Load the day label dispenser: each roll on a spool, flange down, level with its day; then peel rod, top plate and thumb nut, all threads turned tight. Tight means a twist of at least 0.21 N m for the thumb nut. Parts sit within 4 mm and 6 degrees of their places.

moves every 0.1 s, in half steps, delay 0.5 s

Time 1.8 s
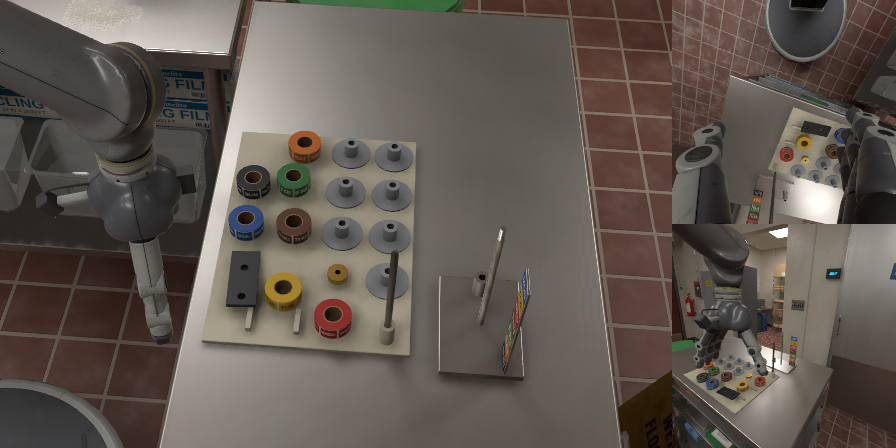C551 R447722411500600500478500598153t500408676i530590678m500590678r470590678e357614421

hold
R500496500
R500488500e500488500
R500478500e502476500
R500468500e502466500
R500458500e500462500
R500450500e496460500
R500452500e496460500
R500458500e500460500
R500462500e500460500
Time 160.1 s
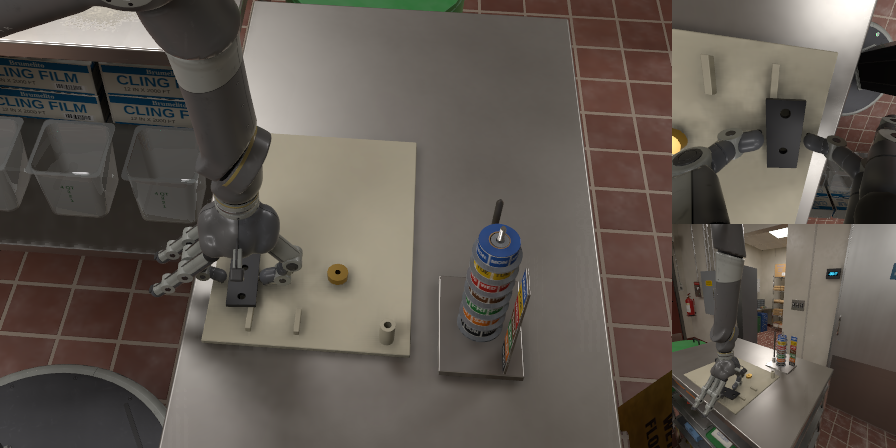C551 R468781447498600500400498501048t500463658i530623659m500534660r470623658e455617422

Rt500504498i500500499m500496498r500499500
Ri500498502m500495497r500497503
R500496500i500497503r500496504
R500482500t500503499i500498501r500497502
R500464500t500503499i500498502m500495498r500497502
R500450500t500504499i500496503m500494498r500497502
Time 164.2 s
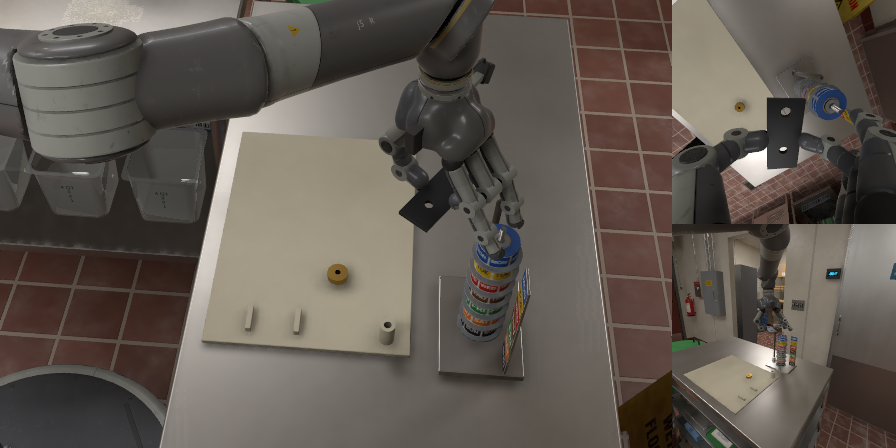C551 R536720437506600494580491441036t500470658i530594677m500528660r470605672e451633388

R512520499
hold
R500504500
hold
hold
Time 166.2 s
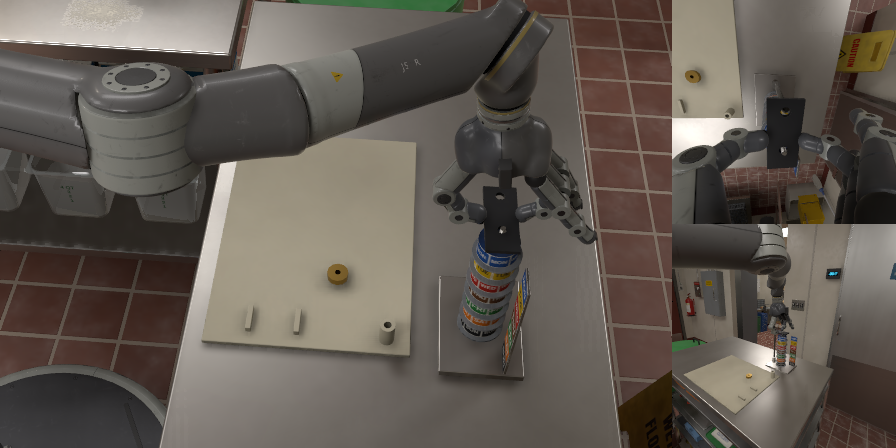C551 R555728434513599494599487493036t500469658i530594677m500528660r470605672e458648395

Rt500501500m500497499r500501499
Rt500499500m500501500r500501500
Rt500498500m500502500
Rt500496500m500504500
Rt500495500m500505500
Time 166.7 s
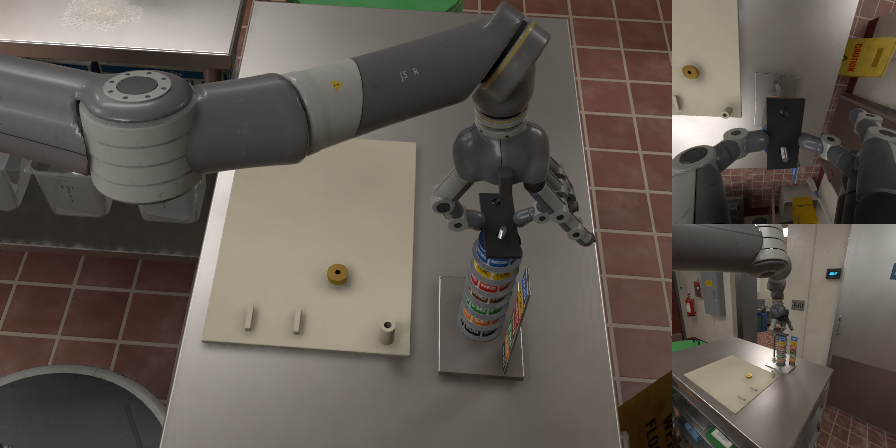C551 R555731434513599495599487500036t500469658i530594677m500528660r470605672e458650394

Rt500494502i500515492m500507503r500510493
Ri500517491r500513491
Ri500517490r500513491
Ri500516489r500511491
Ri500513490r500507494
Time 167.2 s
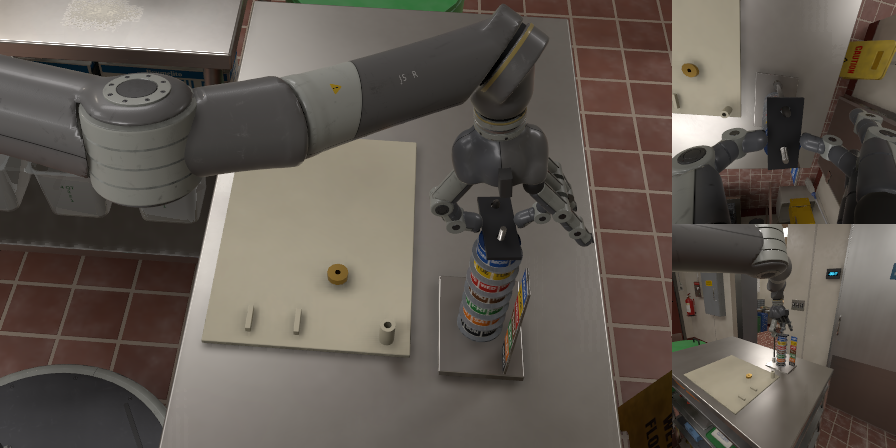C551 R554731434513599495599487501039t500467658i530594677m500530660r470604673e458650394

Ri500510492
Ri500505495r500505496
Ri500503497r500505496
hold
Rt500499501
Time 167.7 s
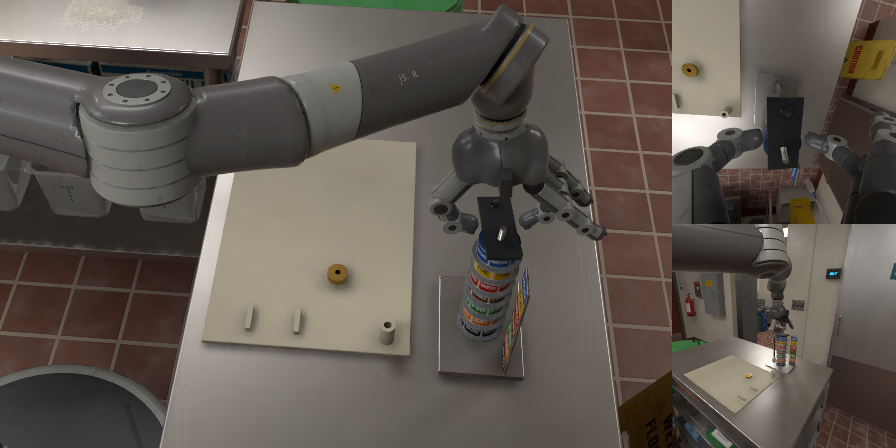C551 R554731434513599495599487501052t500462661i530617664m500536663r470619662e458650394

Rt500493507m500507506r500502498
Rt500478515m500524514
Rt500458516m500536515
Rt500455509m500540509
Rt500470503
Rt500486499m500518499
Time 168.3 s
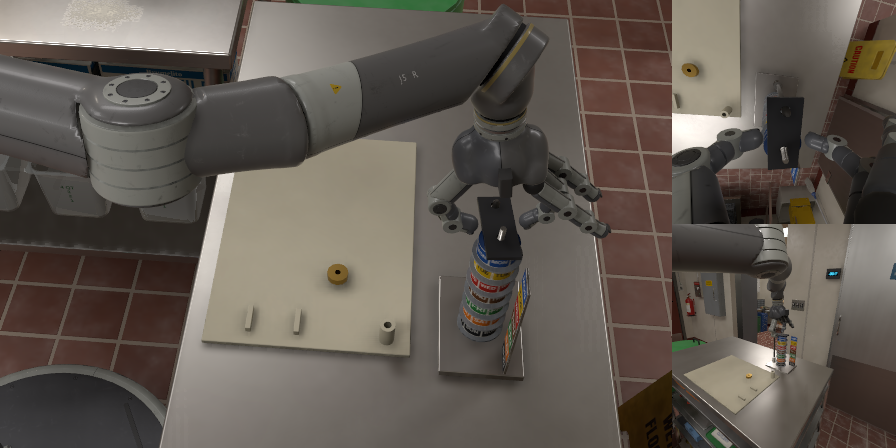C551 R554731434513599495599487501052t500462661i530624657m500536663r470623659e458650394

Rt500493498
hold
R500496500
R500468500e500492500
R498438504
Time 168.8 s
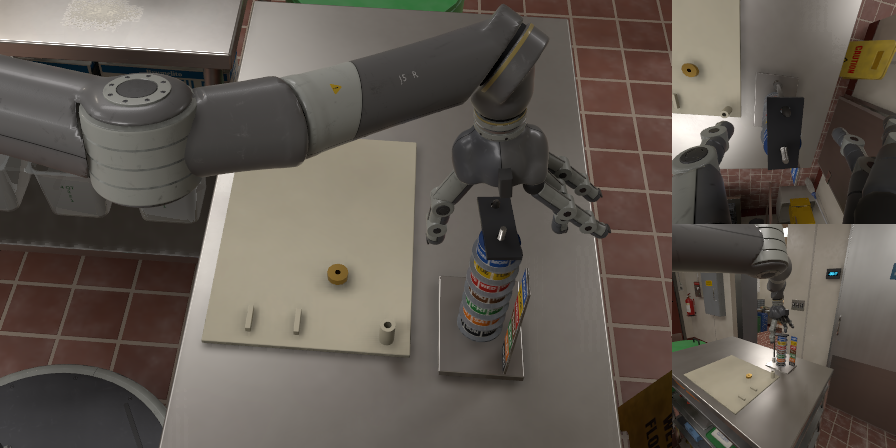C551 R554731434513599495599487501145t500414678i530624657m500582679r470623659e458651394

R489422513500496502500
R479424528500492504500t500505500m500496500r500502498
R461458551501490506500t500512500m500488500
R441496569501488506500t500512500
R429524568499488506500t500511499m500490499e493494489
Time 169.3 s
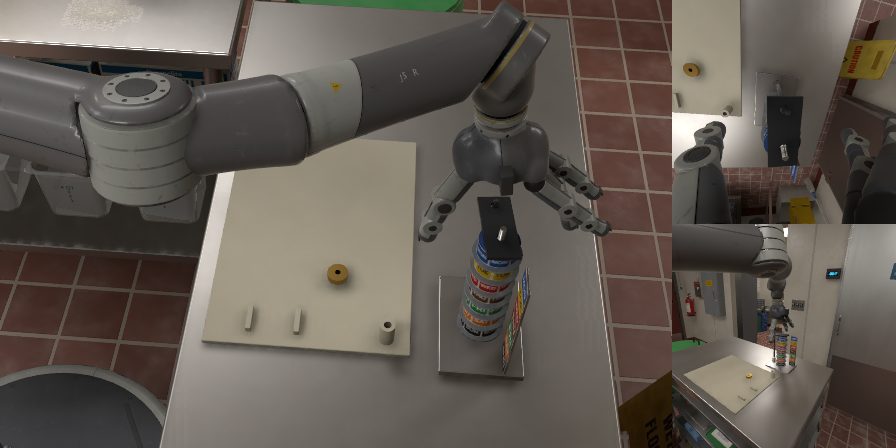C551 R554730434513599495599487501153t500408676i530624657m500591678r470623659e457650393

R426538557501488506500t500508499m500490499e494506483
R426554539503488508500t500507500m500489500e492518477
R428568521501488508500t500506500m500488500e489524471
R433578506501488506500t500506500m500488500e489536467
R440582494501488506500t500507500m500488500e487542465
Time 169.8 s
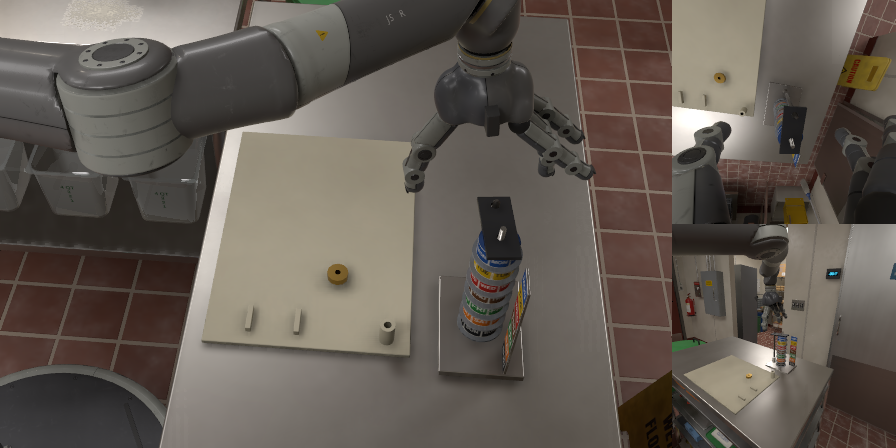C551 R547714443511599496599489507144t500415676i530624657m500582679r470622659e455640393

R441584486503488506500t500508500m500488500e485544464
R443584485503490506500t500508500m500488500e483550464
R443586483501490506500t500509500m500488500e483550468
R445584485501490506500t500509500m500488500e484546474
R453580491502492504500t500510500m500488500e488548479
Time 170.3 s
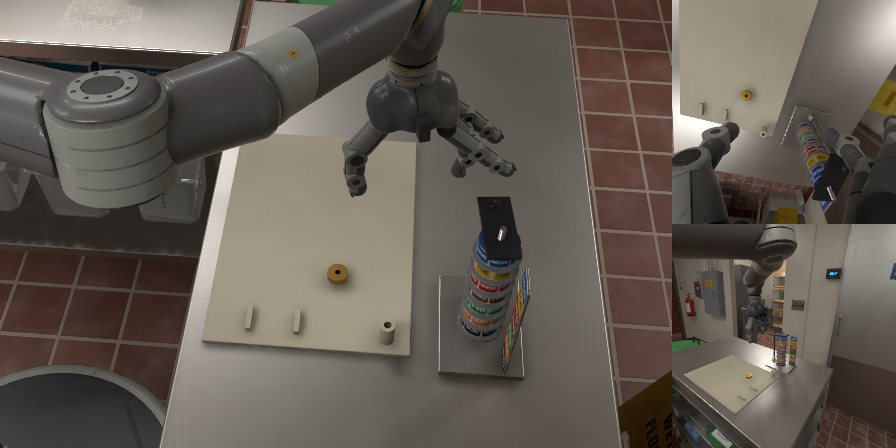C551 R525731454506600498598494520113t500427676i530624657m500564678r470622659e453645386

R462570496500496502500t500510500m500488500
R472554499t500510500m500489500
R484534500t500509500m500495500e495524493
R494514501t500511500m500496500
R498504500t500512500
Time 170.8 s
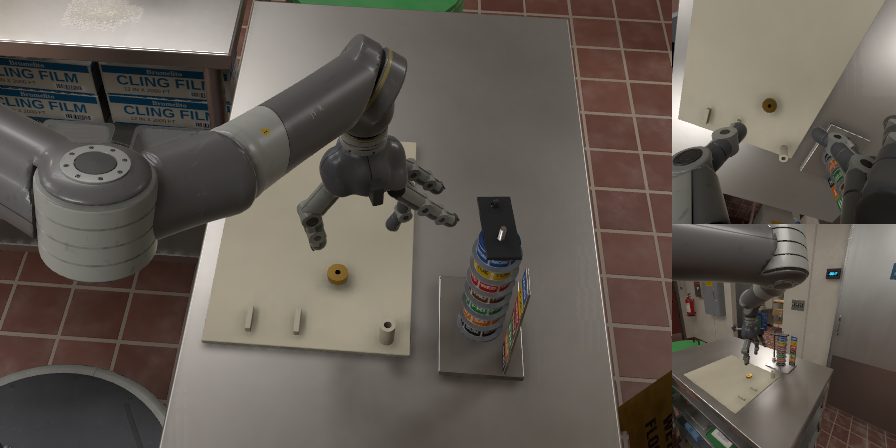C551 R511753450501600500596499529088t500437676i530624657m500548678r470622659e448658377

Rt500512500
Rt500501500m500498500
Rt500503499i500498502m500494499r500501499
Rt500505500i500501500m500501500r500503497
Rt500504499i500500501m500497499r500502498
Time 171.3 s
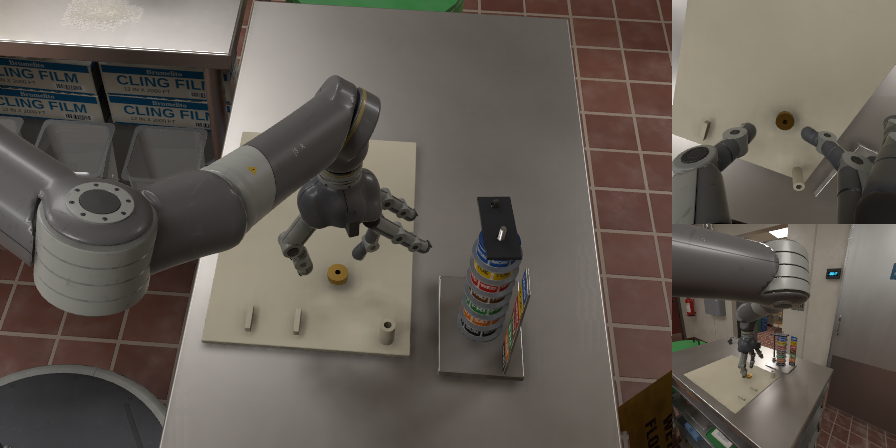C551 R503768449500600500595500532059t500451676i530624657m500534678r470622659e447666375

R500502500t500507499i500496504m500494498r500500499
R500522500t500501500i500500499m500501500r500503497
R502544502502498500500t500502500i500502498m500504501r500505496
R502544502
R500532500e500524502
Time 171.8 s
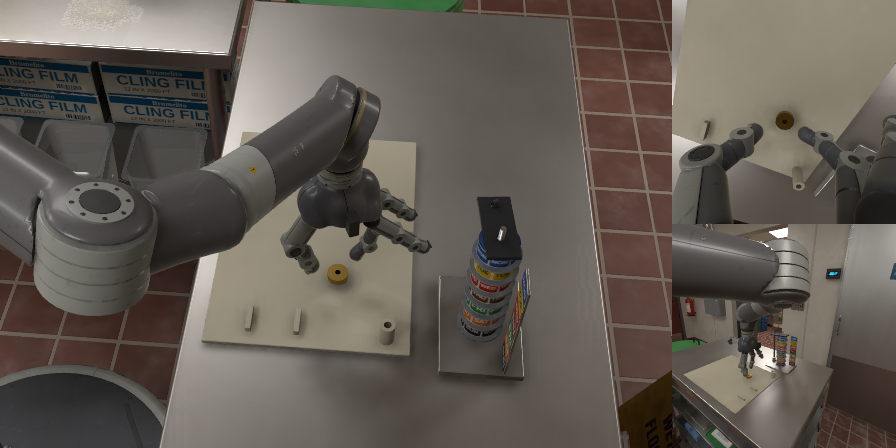C551 R503768449500600500595500532047t500460676i530624658m500529678r470622660e447666375

R498514500r500502498e498516500
hold
R500500500
Rt500504500m500496500
Rm500495500
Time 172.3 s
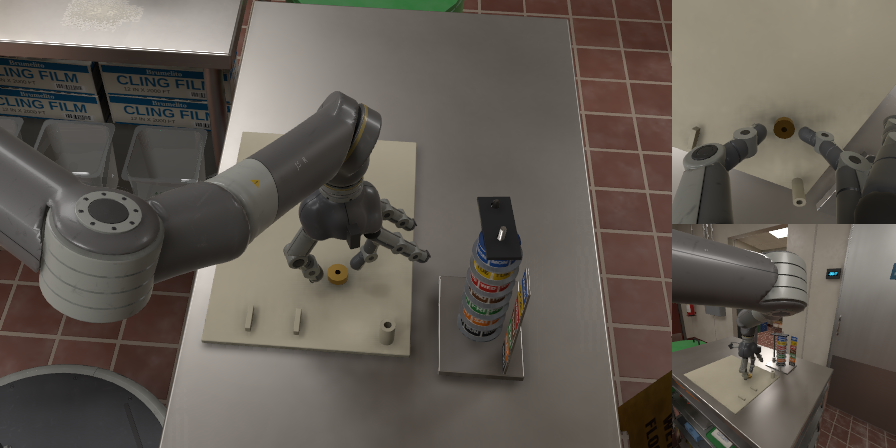C551 R503775449499600500595501533043t500465676i530625657m500531678r470623659e447671376

Rt500504500m500495500
Rt500504500m500495500
Rt500504500m500495500
Rt500504500m500495500
Rt500504500m500495500
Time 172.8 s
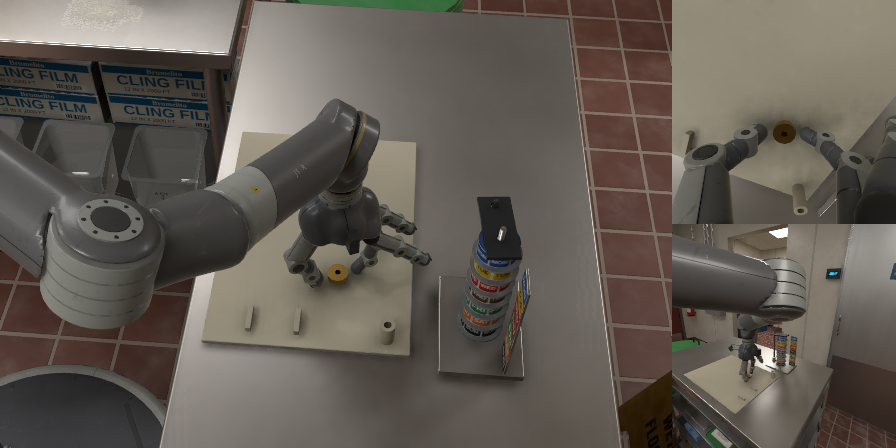C551 R503777449500600501595500533043t500466676i530625656m500531678r470625657e447673376

Rt500500501i500499501m500498499
Rt500503499i500497503m500493498r500497502
Rt500506498i500493506m500489496r500493506
R500496500t500508497i500493506m500487495r500493506
R500480500i500492506r500492506
